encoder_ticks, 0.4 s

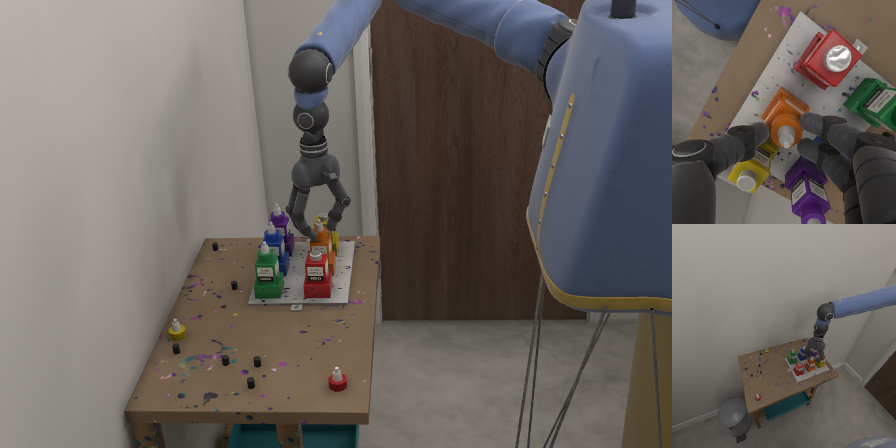R joints 109 47 -116 126 -73 4 136, 612 -241 124, 0 0 -100, 86 50 0, 31, tips 0 -28 176, 15 26 178, -15 26 178. Torso joints 723. Base. Camera 412 1325 946, 9 -88 -46, -100 -7 -6
3291,2580,727,3478,1219,2091,3598,31,0,-28,176,15,26,178,-15,26,178,723,0,0,2048

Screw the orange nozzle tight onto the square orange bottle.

3307,2572,703,3475,1235,2096,3141,33,0,-28,176,15,27,178,-15,27,178,724,0,0,2048
